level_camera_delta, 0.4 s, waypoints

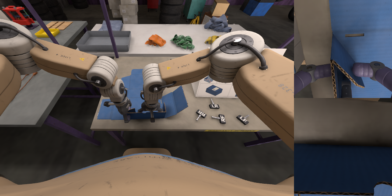R 17 529 251, -1 100 7, -100 -1 -4, 86, tips 0 -52 146, 0 51 146. L -97 502 241, 11 99 5, -4 -5 100, 22, tips 0 20 128, 0 -19 128. Base. Head 0 55. Camera 547, 0 82 57, 100 0 0

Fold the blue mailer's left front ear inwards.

R500508500500500500500t500502501i500502501 L500499503500500500502t500503501i500497501 B500500500
